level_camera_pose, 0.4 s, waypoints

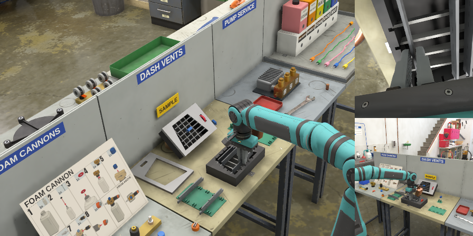R 161 1177 1358, 0 100 -1, -78 0 63, 9. Camera 1234, -5 58 82, 100 8 0
R540794589500600499422500563009

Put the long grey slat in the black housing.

R533788586500600500422500563009
